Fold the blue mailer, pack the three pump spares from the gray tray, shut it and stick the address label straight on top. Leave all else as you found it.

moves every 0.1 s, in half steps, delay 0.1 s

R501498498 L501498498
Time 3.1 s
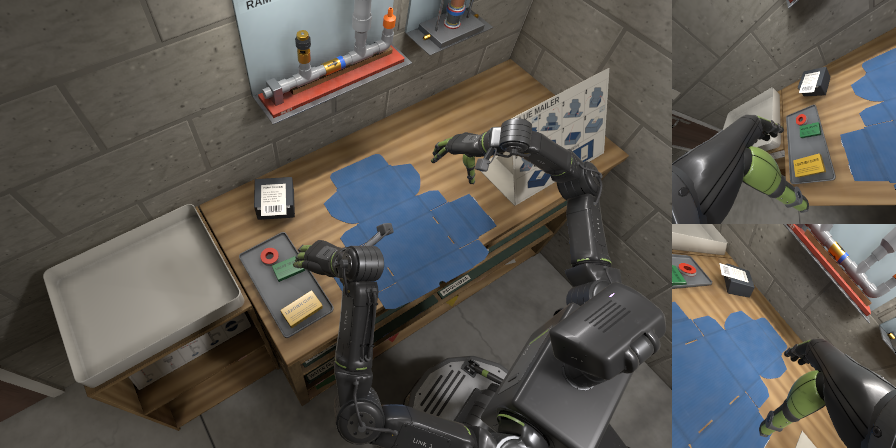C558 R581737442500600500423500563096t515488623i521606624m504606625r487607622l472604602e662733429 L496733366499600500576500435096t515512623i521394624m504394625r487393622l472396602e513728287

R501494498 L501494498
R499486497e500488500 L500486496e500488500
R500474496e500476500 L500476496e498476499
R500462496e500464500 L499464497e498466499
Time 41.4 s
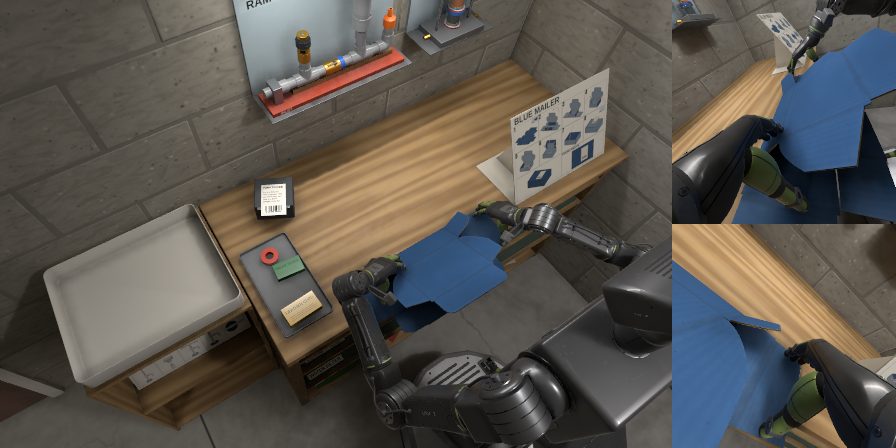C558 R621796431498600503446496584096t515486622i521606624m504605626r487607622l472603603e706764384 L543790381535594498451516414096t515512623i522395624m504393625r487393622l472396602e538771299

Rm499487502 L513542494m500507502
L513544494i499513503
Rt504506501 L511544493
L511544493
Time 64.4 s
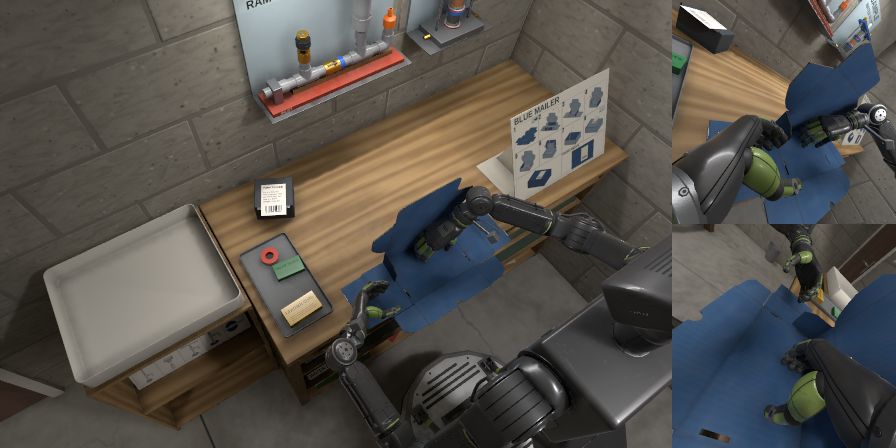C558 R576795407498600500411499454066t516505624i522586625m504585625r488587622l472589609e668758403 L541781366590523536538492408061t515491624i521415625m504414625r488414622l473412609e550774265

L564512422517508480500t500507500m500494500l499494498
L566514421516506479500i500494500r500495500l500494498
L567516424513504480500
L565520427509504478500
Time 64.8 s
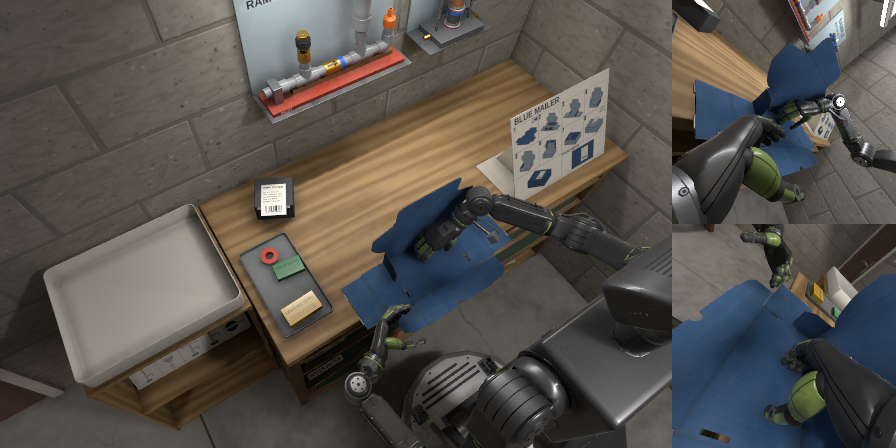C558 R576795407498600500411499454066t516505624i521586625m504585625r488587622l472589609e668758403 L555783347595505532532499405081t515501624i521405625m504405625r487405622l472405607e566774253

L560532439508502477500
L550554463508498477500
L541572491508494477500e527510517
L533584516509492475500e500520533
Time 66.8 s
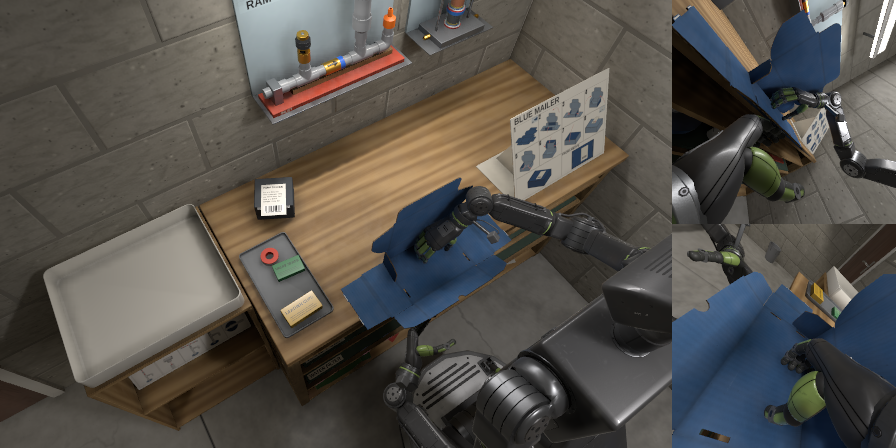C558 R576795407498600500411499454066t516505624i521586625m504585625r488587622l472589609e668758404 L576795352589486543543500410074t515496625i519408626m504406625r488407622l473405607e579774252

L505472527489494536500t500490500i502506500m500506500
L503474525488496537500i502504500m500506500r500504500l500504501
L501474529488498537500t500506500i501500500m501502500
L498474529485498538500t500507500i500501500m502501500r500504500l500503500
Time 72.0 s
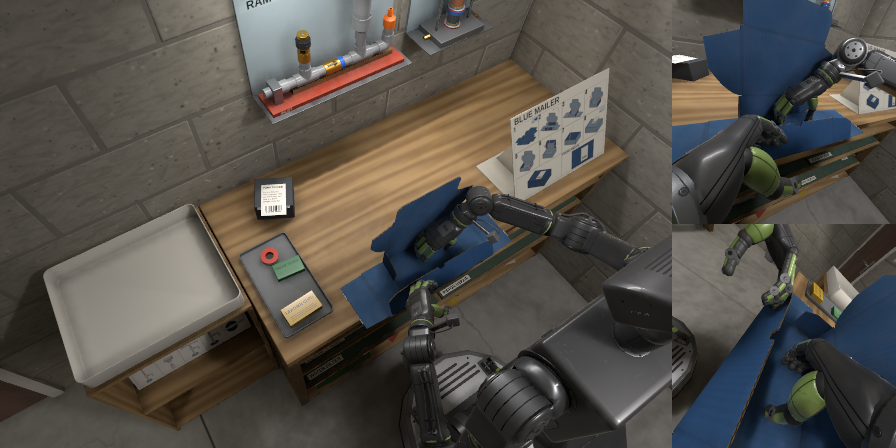C558 R576795408498600500411499454066t516506624i521587625m504586625r488587622l472589609e668758404 L573784368566563540545510411055t515488624i521418626m504418625r487406621l472414609e563774256

L504522460514500464500r500503500e497466441
L500522455512500465500t500503500i500497500m500497500l500499500e500468448
L486520451512500470500r501504500l500499500e509470456
L468518446509500475500r501505500
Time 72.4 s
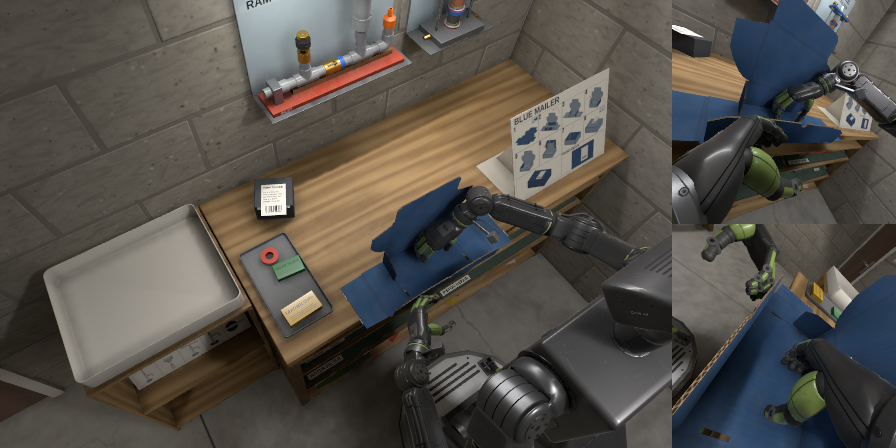C558 R576795407498600500411499454066t516506624i521587625m504586625r488587622l472589609e668758404 L575787358579539546547507412061t515491624i521415626m504415625r487408621l473412609e563767243

L449510446502498485500
L438504452495498492500t500499500r500505500l500502500
L440502472484498499500t500494500i500502500m500502500
L450500490478496505500t500499500i500499500m500501500
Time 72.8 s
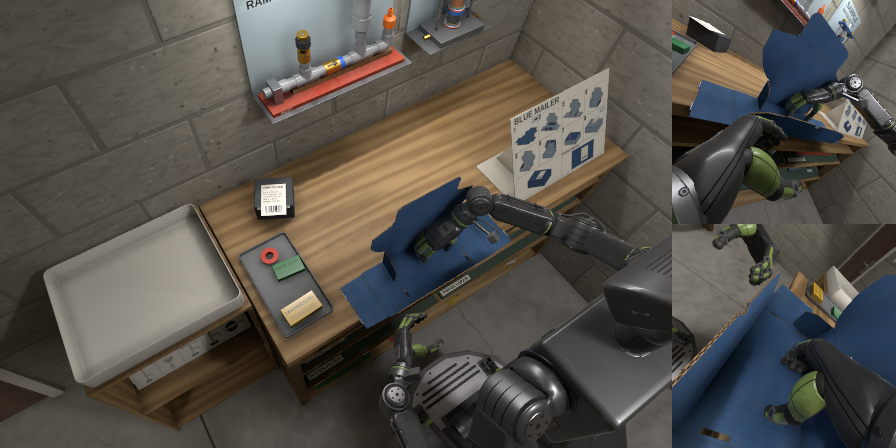C558 R576795407498600500411499454066t516506624i521587625m504586625r488587622l472589609e668758403 L563789347582532548550503413062t515492624i521414626m504414625r487414621l473413609e564761235

L465498499480496506500t500495500i500502500m500502500
L479498503486496503500t499500500i500499500m500501500
Lt500494500i500503500
Lt500502500i500501500m500501500
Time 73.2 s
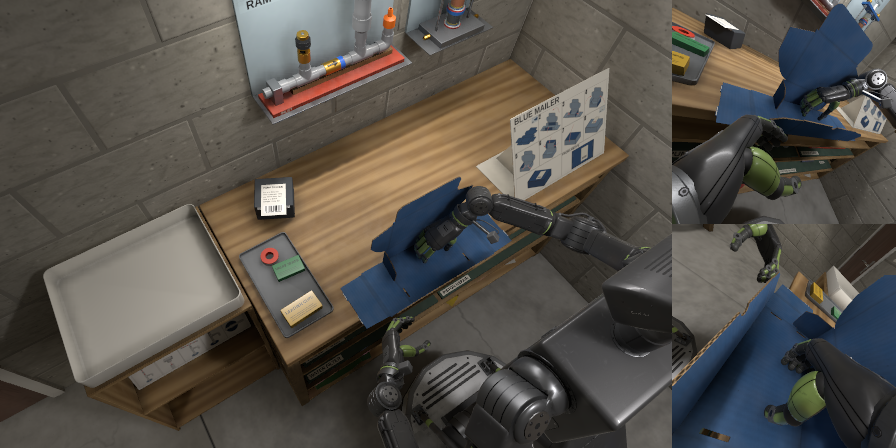C558 R576795407498600500411499454066t516506624i521587625m504585625r488587622l472589609e668758403 L557789345580540545552494415057t515488625i521415626m504416625r487415621l473414609e554756233

hold
hold
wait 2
L501500506
hold
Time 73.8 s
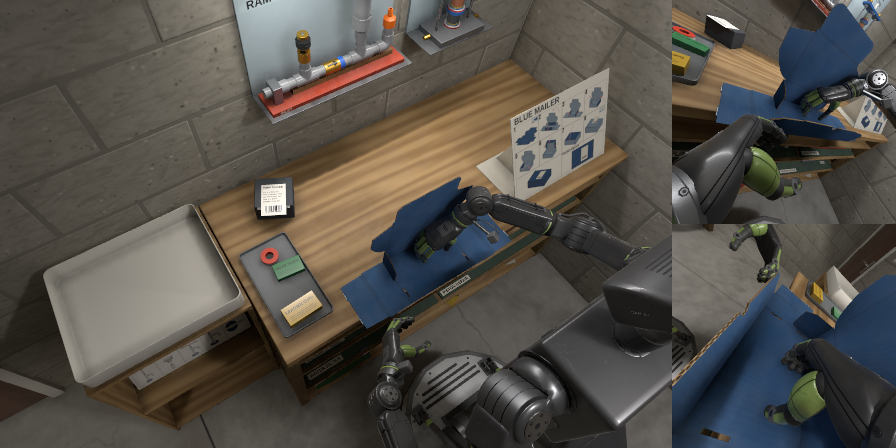C558 R576795407498600500411499454066t516506624i521587625m504585625r488587622l472589609e668758403 L557789346579540546552494415058t515489625i521416626m504416625r487415621l473414609e554755233

hold
L493498512
L486496522499502502500
L478494536
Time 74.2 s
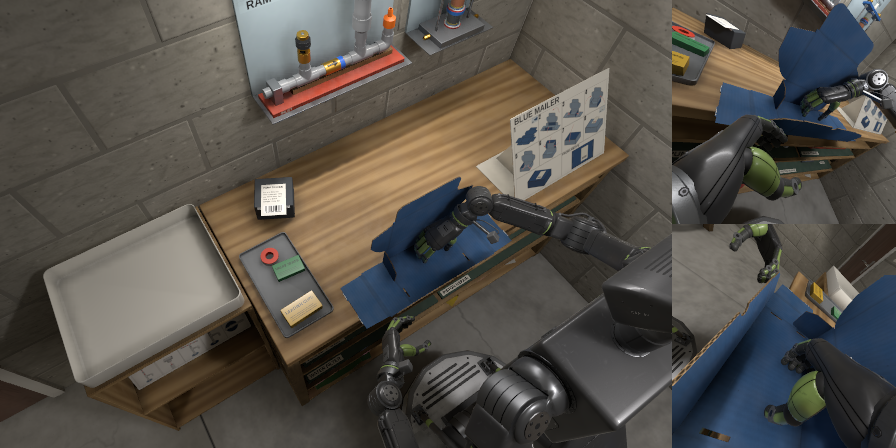C558 R576795407498600500411499454066t516506624i521587625m504585625r488587622l472589609e668758403 L556788346580540546552494415058t515489624i521416626m504416625r487415621l473414609e553756234

L471492550499502502500t500501500
L473490561501504503500m500499500
L482492566501504506500i500499500l500499500
L499494566500502507500t500501500m500498500
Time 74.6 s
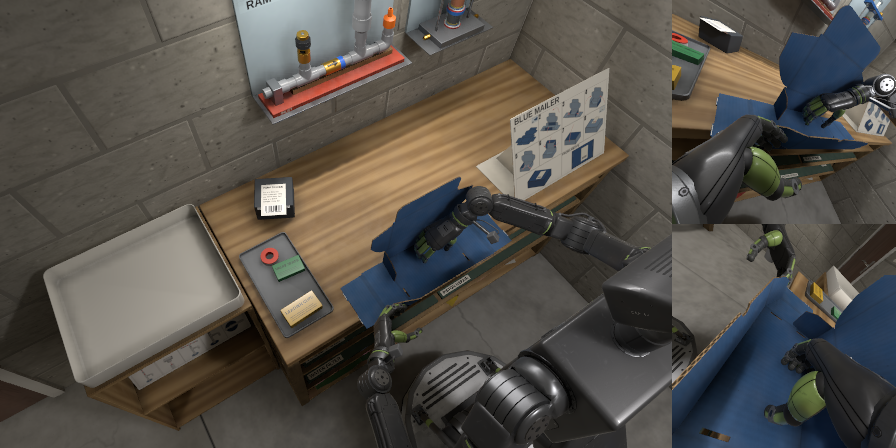C558 R576795407498600500411499454066t516506624i521587625m504585625r488587622l472589609e668758403 L551787357580542543549495413058t515490624i521417626m504417625r487415621l473414609e543760245

L514496563502500508500t500499500i501500500m500501500r500502500l500501500
L527498558503500507500t500494500i501502500m500502500l500502500
L534500547502502504500t501490500i500504500m500503500r500506500l500506500
L532502535t501486498i500506499m500505499
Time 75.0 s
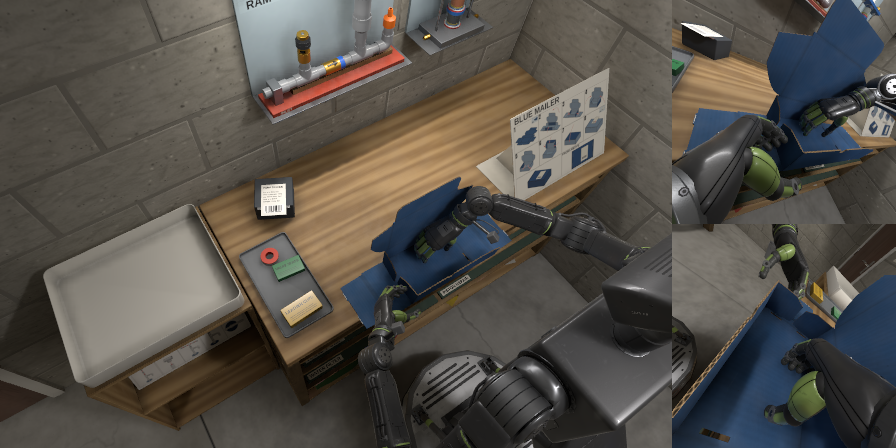C558 R576795407498600500411499454066t516505624i521586625m504585625r488587622l472589609e668758403 L553786368578545543549498413056t515489625i521419626m504417625r487417621l473414609e541764252

L527504524502502501500t500490499i500505500m500505500r500507500l500507500
L522502518t500490498i500507499m500506499r500506500l500506500
L518502513501502498500t500492499i500507499m500506500r500506500l500506500
L517502511t501492499
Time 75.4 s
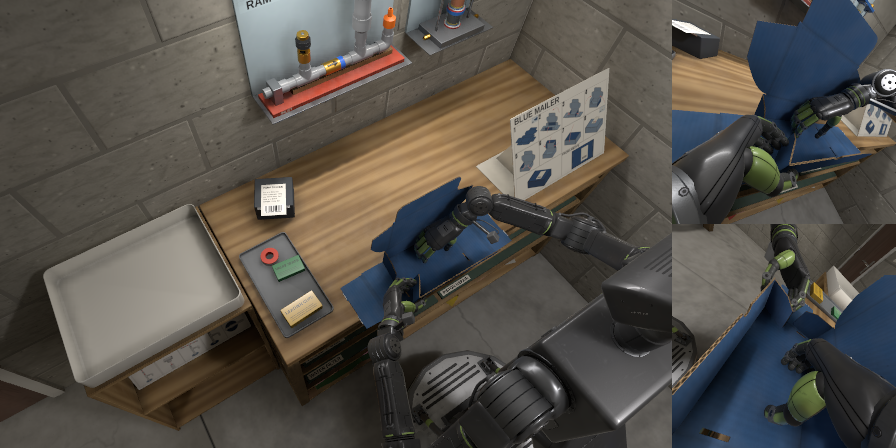C558 R576795407498600500411499454066t516506624i521587625m504585625r488587622l472589609e668758403 L559786374579545543548500412038t515477623i521425625m504422625r487424621l473422609e543767257

L515502510501500498500t501491499i500506500m500505500r500505500l500505500
L514502509502500501500t501491499i500505500m500505500r500505500l500505500
L512502507503500502500i500505500m500505500r500505500l500505500
L509502508t501492498i500506499m500505500r500505500l500505500
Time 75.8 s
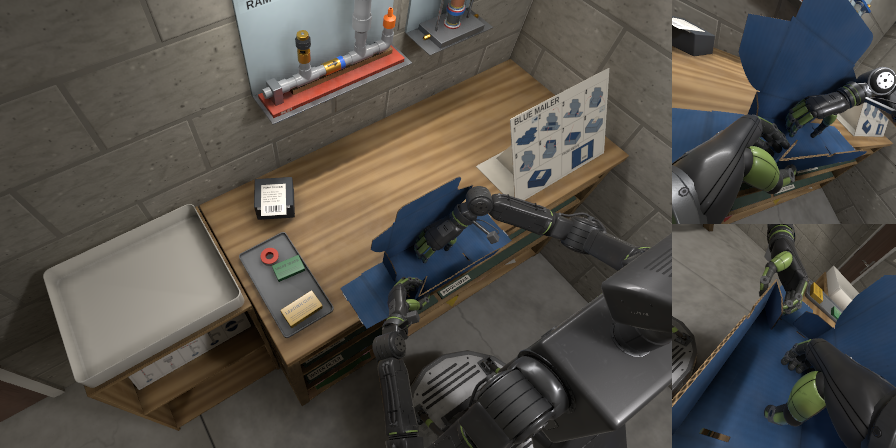C558 R576795407498600500411499454066t516506624i521587625m504585625r488587622l472589609e668758403 L563787375579544543547501412025t515470623i521431625m504429624r487430621l473428609e545769258

L507502507502500501500t501493498i500506499r500504500l500505500
L506502506t501493498i500505499m500504499r500504500
Lr500503500l500503500
Lt501495499i500503500m500503500
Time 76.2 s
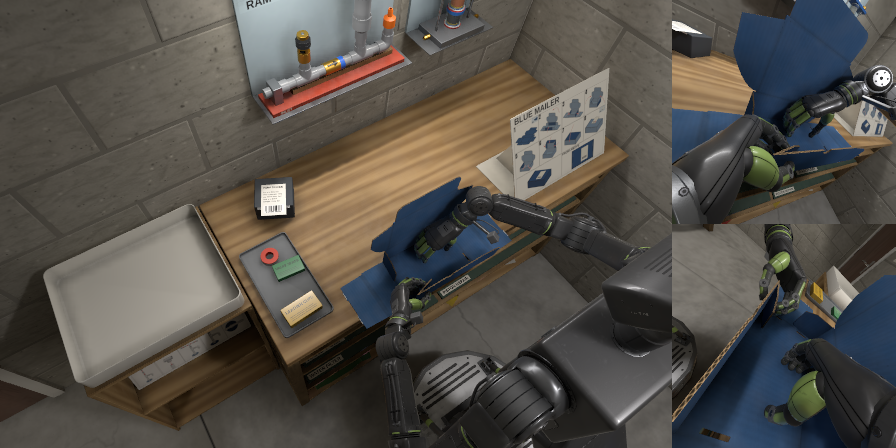C558 R576795407498600500411499454066t516506624i521587625m504585625r488587622l472589609e668758403 L565787375579544544547503412014t516465622i520437624m504434624r487436621l473434609e546769258

L500500504t501495499r500502500l499502500
Li500503499
L501500506t501495499i500504499m500502500r500502500l500503500
R510530499 Lt501495499i500504499r500502500
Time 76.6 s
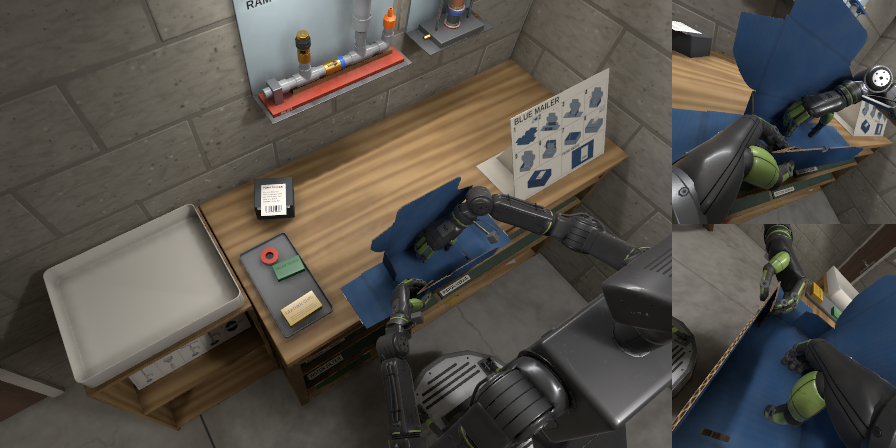C558 R576795407498600500411499454066t516506624i521587625m504585625r488587622l472589609e668758403 L565787375579544544547503412010t516463622i520438624m504437624r487438621l472436609e546769258

R510520499t499502500 Lt501496500i500503500
R510500499499502497500 Lt501495499m500501500
R508480498498506496500t499499500i500501500m500502500r500501500l500501500
R508466495500512493500t500498500m500502500r500502500 Lt500495499i500503499m500502500r500502500l500502500
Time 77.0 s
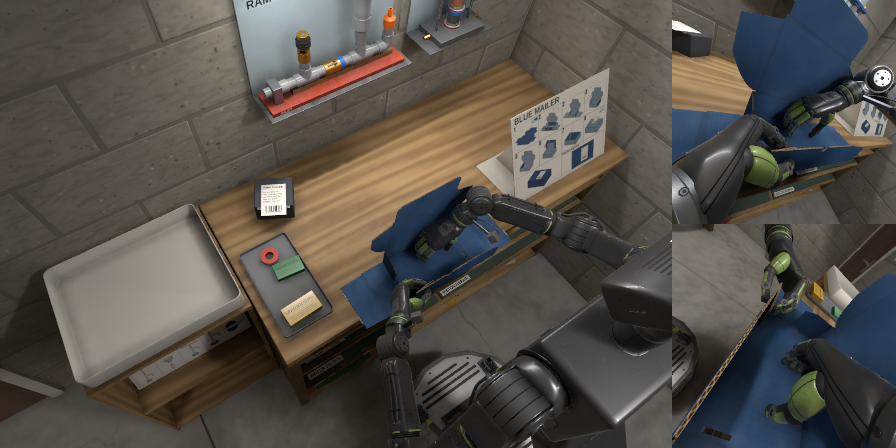C558 R577795407499600500411500454065t515507624i521588625m504587625r488587622l472589609e669758404 L565787376579544543547503412008t516462622i520440624m504438624r487440621l473438609e546769258

R508462491502520489500t500495500i500504500m500505500r500505500l501502500 Lt499501501i500502500m500501501r500503500
R510468488504528486500l500503499 Lt499502501
R511472486505532482500t500495500i500505500m500505500r500505500l500504498 Lt499501500r500502500l500502500
R513474487503534481500t500496500 Lt500498500i500502500m500501500r500502500l500502500
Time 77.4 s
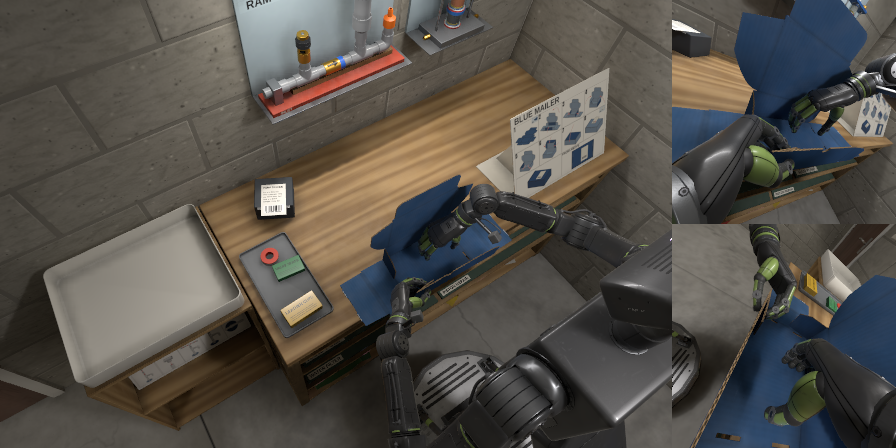C558 R579787406509600501405509471074t515503624i521591625m504591625r488592622l473592608e668756405 L565787376579544543547503412008t516463623i521441625m504440625r487443621l473440609e546769258

R511474486503534481500t500495500i500505500m500505500r500505500l500505498
R511476486505534482500 Lt500495499r500501500
R511476486503534483500t500495500i500505500m500505500r500505500l499507497 Lt500494498i500502499m500501499
R511480486502534485500 Lt500494498r500502499
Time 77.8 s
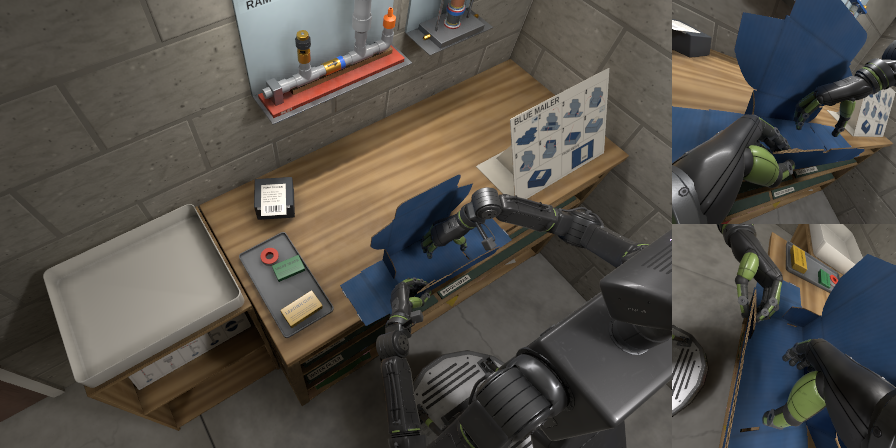C558 R582783403522598499403522493083t515498624i521596625m504596625r488596622l473595607e666755406 L565787376579544543547503412007t516463624i521441625m504440625r487443622l473442609e546769258

R507482485501534487500t500496500i500503500m500504500r500504500l500504498 Lt500493498i500504499m500502499l499502500
R503488483501536491500i500502500l500502499
R501492479500538496500t500497500i500503500m500503500r500503500l500502499 Lt500492498m500502500
R502496478499538497500 Lt500494498i500503499
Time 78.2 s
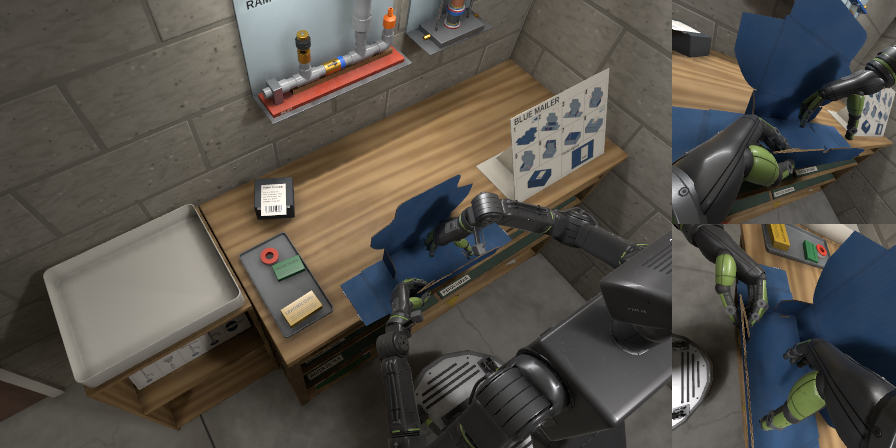C558 R584779399530595492408531522093t515493624i521601625m504601625r488601622l472600604e661755405 L565787376579544543547503412006t516462623i521442625m504441624r487443622l472444609e546769258

R499496478499538497500t500498500i500502500m500503500r500503500l500502499 Lt500493498
R499498478498538499500t500499500i500501500l500502499e486508491 Li500504499
R499498478498538499500t500498499i500502499m500503500r500503500l500503499e491494504 Lt500492497i500505499m500502499
R501498479500538500500e493482515 Lt500493498i500504499
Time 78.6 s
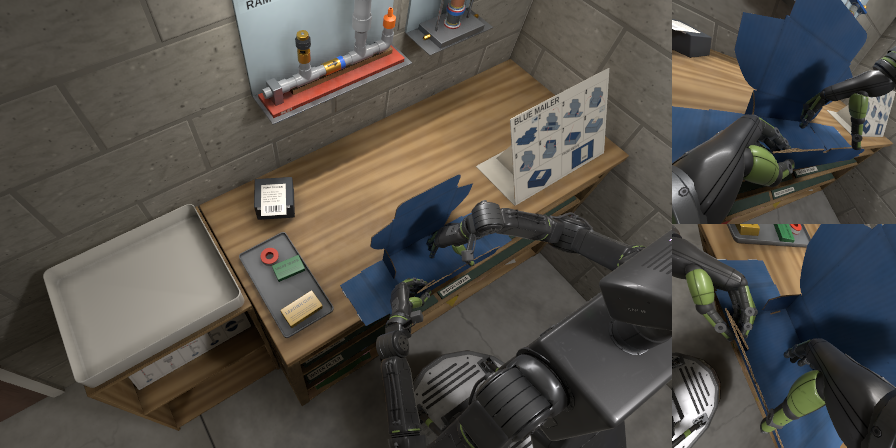C558 R583779395529594484417533544096t515490624i521604625m504603625r488604622l472602603e658757403 L565787376579544543547503412005t516462623i521442625m504442625r487443622l472444609e546770258

R500498481502536501500t500497499i500502499m500502500r500502500l500502499e494480517
R502508482505532503500e500496504
R502516485511528509500m500501500 Lt500491497
R502530485518520516500 Lt500493498
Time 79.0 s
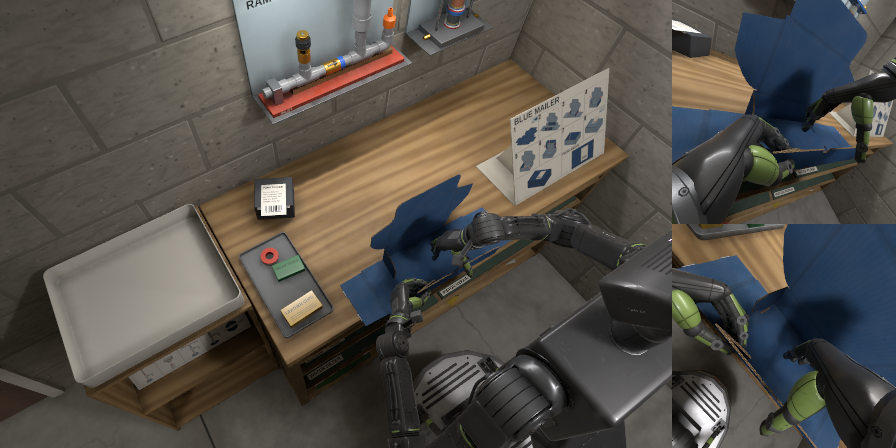C558 R583780391523595478431532566096t515488623i521601626m504606625r488607622l472604603e657754405 L565787376579544543547503412005t516462624i521442625m504442625r487443621l472444609e546770258

R503540488524514522500
R504542490525510520500
R504540493520508517500 Ll500501500
R503538495515504514500
